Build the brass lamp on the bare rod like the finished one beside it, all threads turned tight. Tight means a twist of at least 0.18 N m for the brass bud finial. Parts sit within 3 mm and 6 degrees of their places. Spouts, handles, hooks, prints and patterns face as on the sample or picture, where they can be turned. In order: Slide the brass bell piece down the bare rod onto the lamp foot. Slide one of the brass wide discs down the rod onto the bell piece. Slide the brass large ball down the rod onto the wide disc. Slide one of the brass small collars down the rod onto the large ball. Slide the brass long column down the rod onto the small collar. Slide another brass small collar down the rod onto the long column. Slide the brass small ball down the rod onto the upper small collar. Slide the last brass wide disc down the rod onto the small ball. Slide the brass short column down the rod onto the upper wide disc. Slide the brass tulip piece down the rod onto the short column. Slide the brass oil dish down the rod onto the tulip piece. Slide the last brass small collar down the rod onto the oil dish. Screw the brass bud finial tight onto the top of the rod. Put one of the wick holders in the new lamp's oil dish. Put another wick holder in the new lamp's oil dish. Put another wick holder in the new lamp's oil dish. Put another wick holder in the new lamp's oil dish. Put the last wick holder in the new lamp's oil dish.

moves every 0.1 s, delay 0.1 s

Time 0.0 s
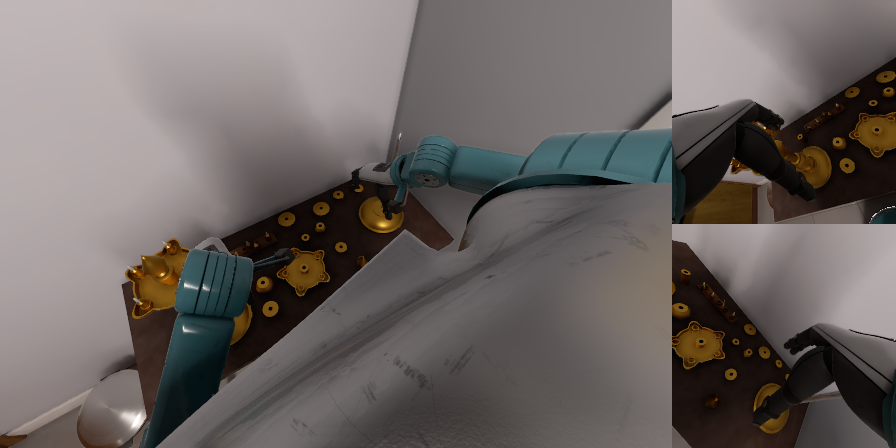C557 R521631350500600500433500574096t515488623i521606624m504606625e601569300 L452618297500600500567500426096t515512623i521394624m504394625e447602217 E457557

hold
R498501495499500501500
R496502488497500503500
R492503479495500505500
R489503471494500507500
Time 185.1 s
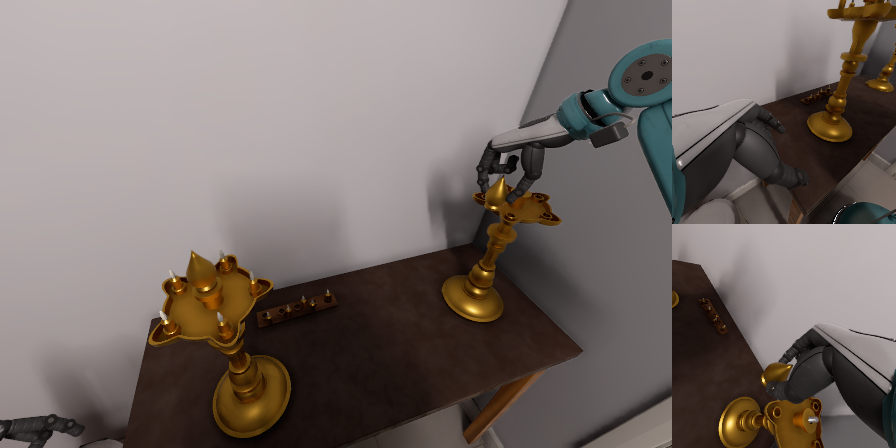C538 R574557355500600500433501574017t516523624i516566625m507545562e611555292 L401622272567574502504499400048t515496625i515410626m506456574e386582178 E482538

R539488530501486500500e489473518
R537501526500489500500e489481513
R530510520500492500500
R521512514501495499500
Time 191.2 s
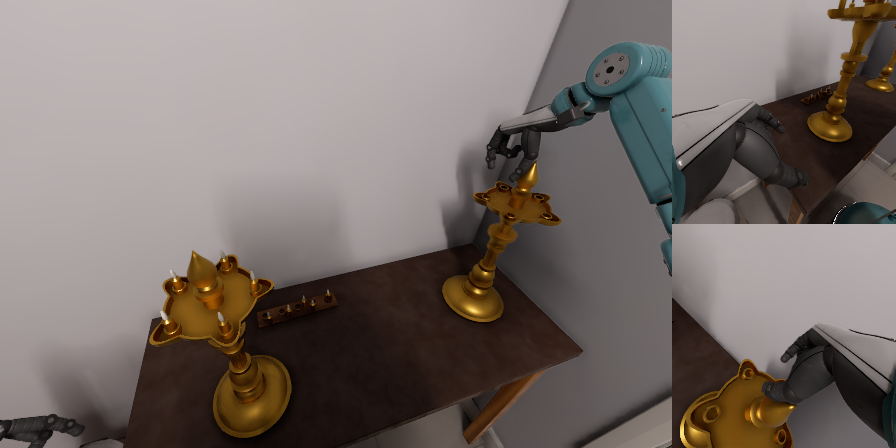C538 R588564379499600500460500591023t521522624i515577625m507543574e605553298 L401622272567574502504499400048t515496625i515410626m506456574e386582178 E482538

R519502503t492497500
R520502496t492493501
R518502489t493489501
R510501484t497487501
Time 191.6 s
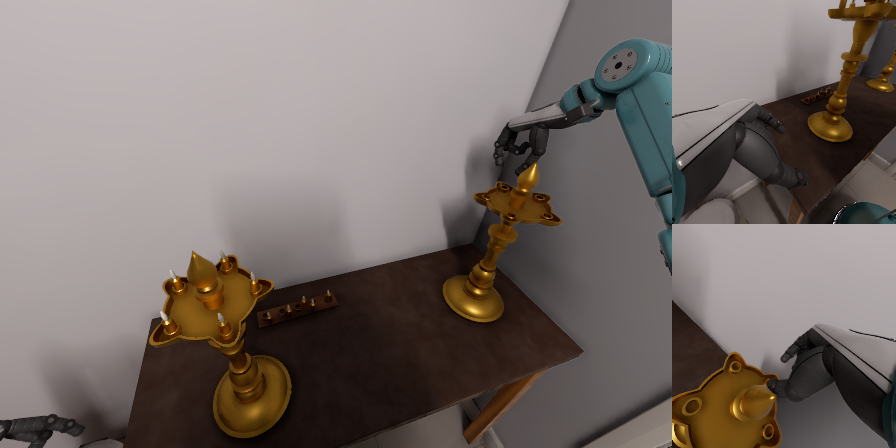C538 R594564379500600500460500592019t512525623i515577625m507543574e607552296 L401622272567574502504499400048t515496625i515410626m506456574e386582177 E482538

R503500483t500489501
R495501484t503491500
R490501487t505494500
R486500492t506497500
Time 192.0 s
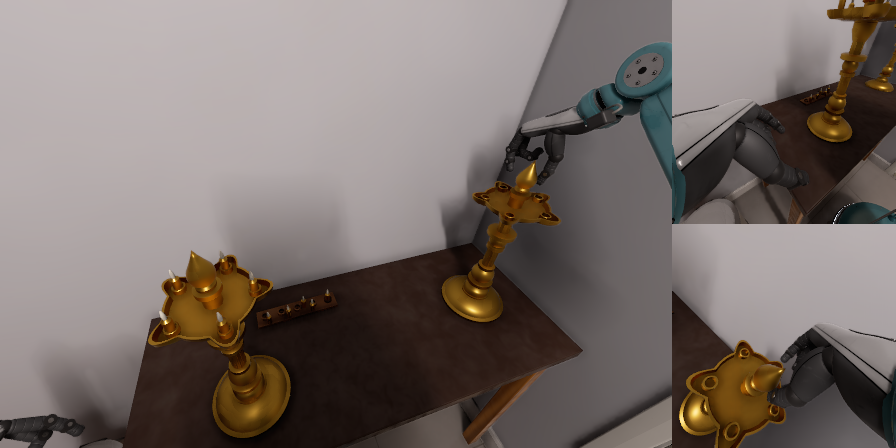C538 R594564373500600500459500591032t509513624i515577625m507543574e612553291 L401622272567574502504499400048t515496625i515410626m506456574e386582178 E482538

R483500498t506501501
R484500505t505503501
R487500510t504506500
R492500514t502508500
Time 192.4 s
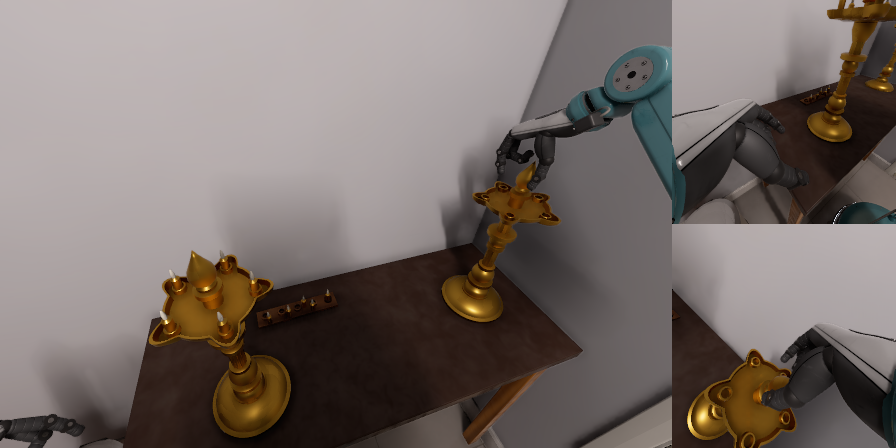C538 R588564373500600500459500591036t517509625i515577625m507543574e609554293 L401622272567574502504499400048t515496625i515410626m506456574e386582178 E482538

R498501517t500509500
R505501517t497508500
R511501514t495506499
R517501508t493503499
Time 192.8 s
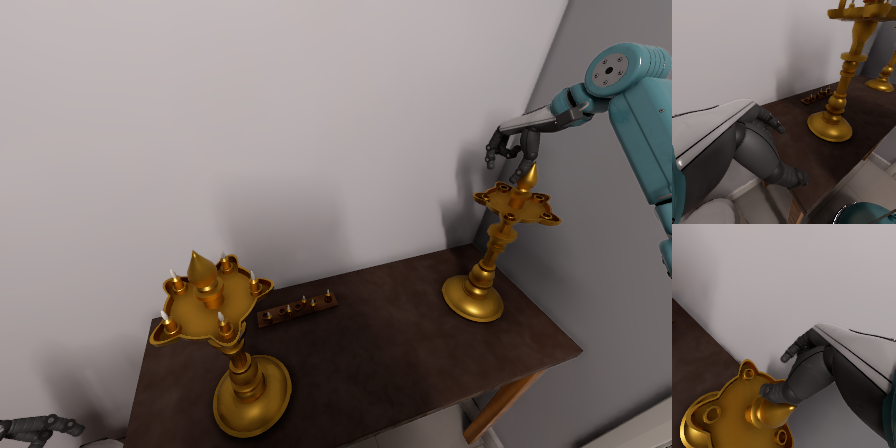C538 R587564379499600500460500591026t522519625i515577625m507543574e605553298 L401622272567574502504499400048t515496625i515410626m506456574e386582178 E482538

R521501502t491500499
R521502495t490495500
R518502488t491490501
R511502483t496487501
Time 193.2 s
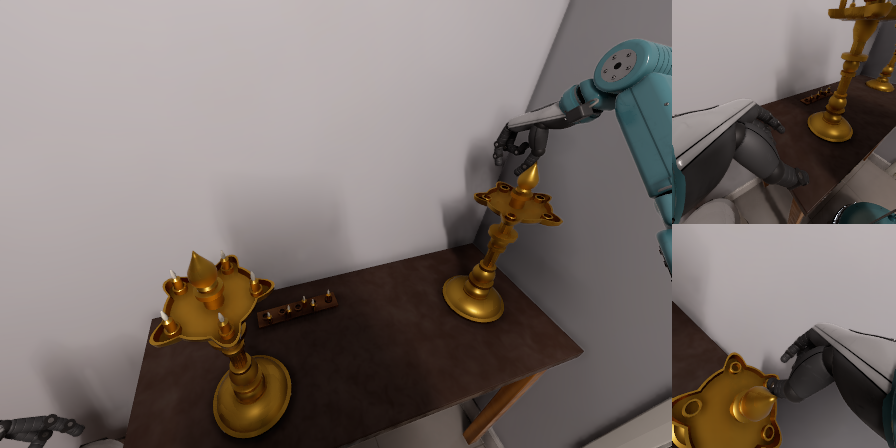C538 R594564379500600500460500592019t512526623i515577625m507543574e607552296 L401622272567574502504499400048t515496625i515410626m506456574e386582177 E482538

R504500482t500489501
R496500484t503491501
R490501487t505494501
R486501492t506497501
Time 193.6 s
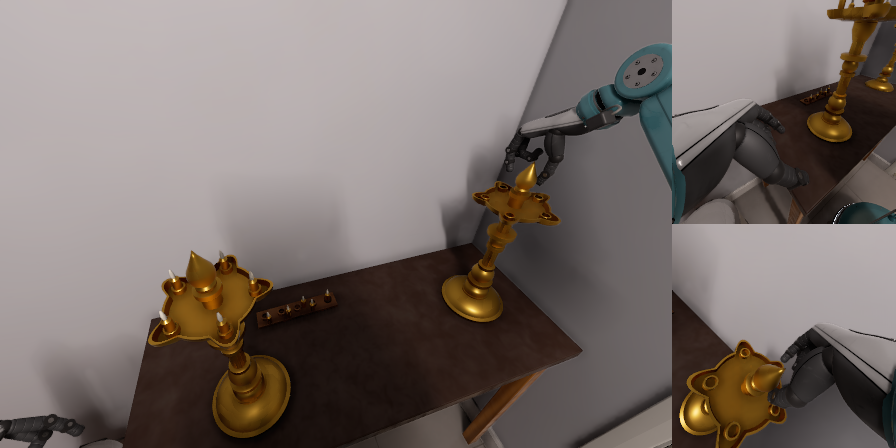C538 R594564373500600500459500591032t509513624i515577625m507543574e612554291 L401622272567574502504499400048t515496625i515410626m506456574e386582178 E482538

R484500498t506500500
R484500505t505503500
R486500508t504506500
R489500501t502508500
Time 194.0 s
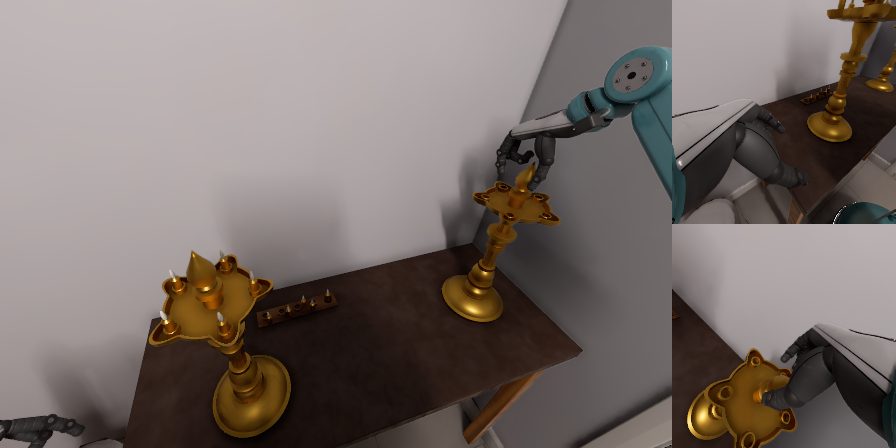C538 R588565373500600500459500591036t516509624i515577625m507543574e610555293 L401622272567574502504499400048t515496625i515410626m506456574e386582178 E482538

R494500492t500508500
R513500489t499505500
R529499492t498501500
R525500496e510493491
